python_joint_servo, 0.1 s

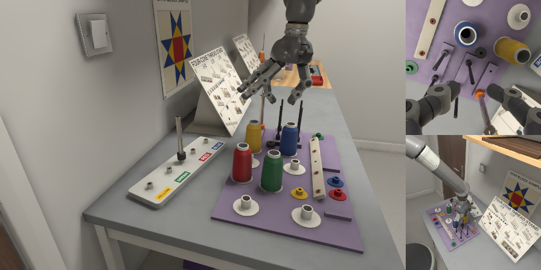R joints 42 33 15 105 -18 46 -61, 547 -258 167, 9 4 -100, 91 39 10, 35, tips 0 -30 176, 30 121 160, 0 29 178, -30 124 157. Torso joints 834. Base. Camera 511 503 404, 33 -83 -44, -94 -35 -4
arm.servo_j([0.736, 0.577, 0.261, 1.837, -0.306, 0.800, -1.060])
arm.gripper.move(0.035)
arm.move_thumb(0.000, -0.030, 0.176)
arm.move_index(0.030, 0.121, 0.160)
arm.move_middle(0.000, 0.029, 0.178)
arm.move_ring(-0.030, 0.124, 0.157)
torso.move(0.834)
base.move(0.000, 0.000, 0.000)

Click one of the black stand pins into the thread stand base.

arm.servo_j([0.733, 0.600, 0.257, 1.840, -0.303, 0.768, -1.050])
arm.gripper.move(0.027)
arm.move_thumb(0.000, -0.025, 0.176)
arm.move_index(0.030, 0.125, 0.156)
arm.move_middle(0.000, 0.025, 0.178)
arm.move_ring(-0.030, 0.124, 0.158)
